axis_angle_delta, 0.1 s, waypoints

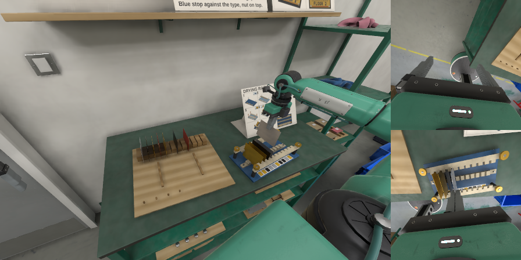R 413 -625 210, 1 0 -100, -6 -100 0, 0. L 553 287 264, 0 0 -100, 0 -100 0, 110. Base. Head -32 38. Camera 127 -47 624, 67 -41 -62, -53 -85 0

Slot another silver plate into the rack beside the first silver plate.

right position: -1.4 -1.7 -3.1; rotation: 0.04 0.04 -1.00 3.9
left position: 0.0 0.1 0.0
base: 0.0 0.0 0.0
head: 0.9 0.0
